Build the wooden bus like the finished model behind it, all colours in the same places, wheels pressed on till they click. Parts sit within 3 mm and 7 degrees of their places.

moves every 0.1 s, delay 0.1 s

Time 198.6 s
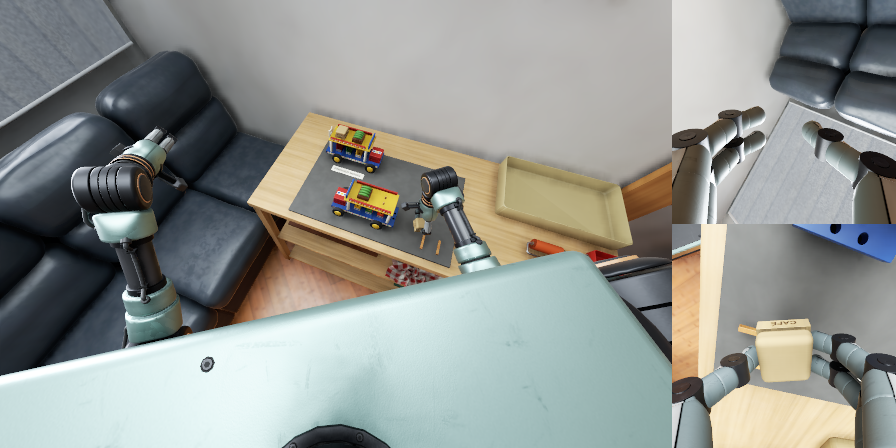C563 R577678341515599499495501600037t500473644i512528646m488528646e586625264 L396598348465543583428544447030t500524645i512476647m488477646e418626240

R476471522501461501500
R469473519502462500500
R463475517502464499500
R458477516503465498500
R457481513503468498500
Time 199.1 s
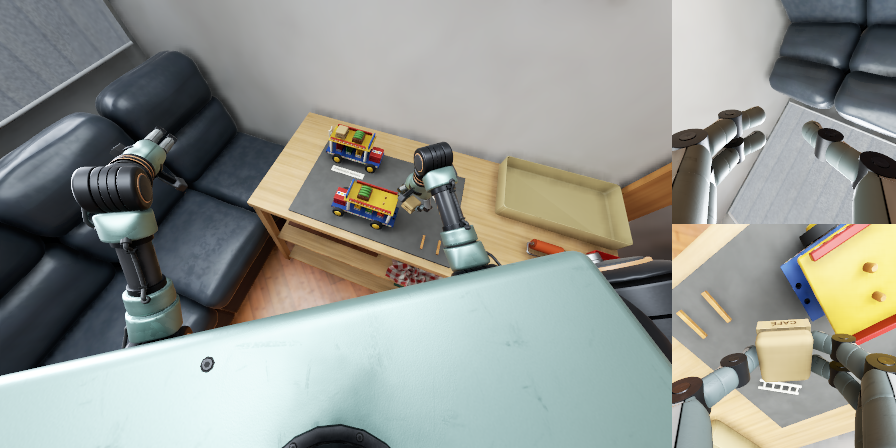C563 R564663353510599510432499574037t500473644i512528646m488528646e576626272 L396598348465543583428544447030t500524645i512476647m488477646e418626240

R460488510502473498500
R466494507502479498500
R478501504501487499500
R489506501501493500500
hold
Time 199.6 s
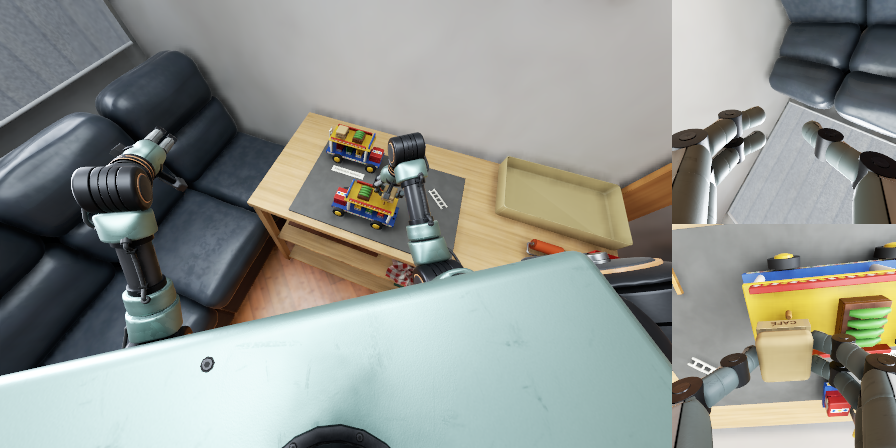C563 R546658359507598518408500539037t500473644i512528646m488528646e558627275 L397598348465543583428544447030t500524645i512476647m488477646e418626240

R500502499
R501499499500500500500
hold
R500499499
R500501499
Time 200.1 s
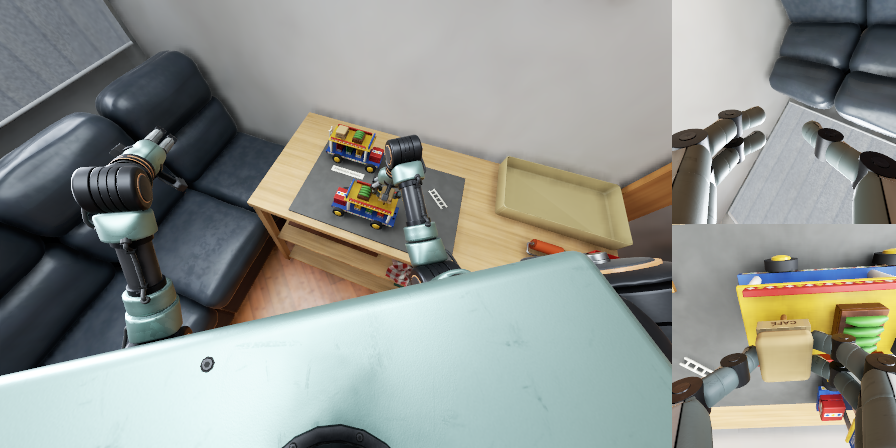C563 R544660359507598518407500537037t500473644i512528646m488528646e557627274 L396598348465543583428544447030t500524645i512476647m488477646e418626240

R500504499
R501507498500500501500
R501509498
R501509498
R500508499
